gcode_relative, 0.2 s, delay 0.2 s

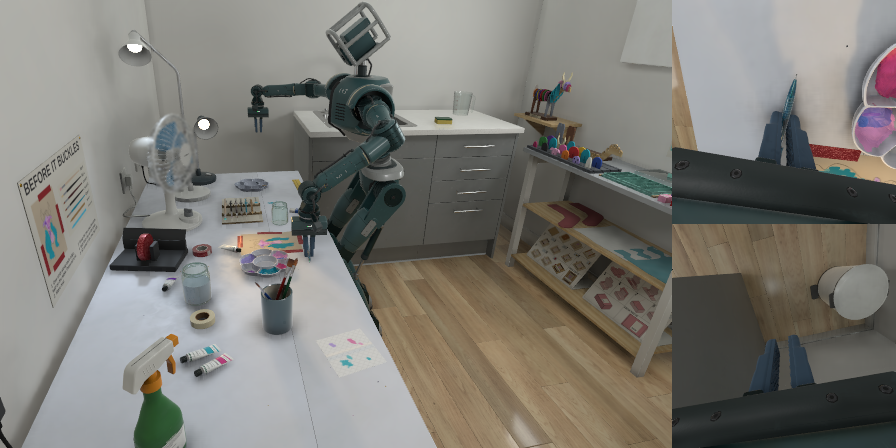R 420 -624 149, 1 -1 -100, 100 0 1, 12. L 343 568 13, 0 -1 -100, 99 -10 0, 7. Base. Camera 558 1793 685, -22 -88 -42, -97 22 3

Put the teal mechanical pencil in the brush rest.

T2 G91 G1 X0.6 Y-3.1 Z23.1 A0.0 B0.0 C0.0 S0.5
